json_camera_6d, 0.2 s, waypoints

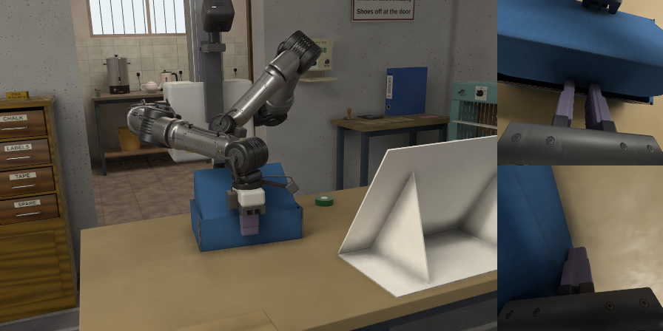R 2 145 1001, 4 97 25, 25 24 -94, 0. L -34 47 1161, 20 84 -50, -97 9 -24, 18. Base. Camera 431, -3 -97 -24
{"right": {"position": [0.002, 0.145, 1.001], "rotation": [0.969, -0.096, 0.229, 0.246, 0.236, -0.940], "gripper": 0.000}, "left": {"position": [-0.034, 0.047, 1.161], "rotation": [0.155, -0.527, -0.836, -0.968, 0.089, -0.235], "gripper": 0.018}, "base": [0.000, 0.000, 0.000]}

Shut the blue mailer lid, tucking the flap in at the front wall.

{"right": {"position": [0.003, 0.154, 1.007], "rotation": [0.967, -0.093, 0.236, 0.252, 0.228, -0.940], "gripper": 0.000}, "left": {"position": [-0.034, 0.061, 1.165], "rotation": [0.156, -0.527, -0.836, -0.967, 0.091, -0.238], "gripper": 0.019}, "base": [0.000, 0.000, 0.000]}
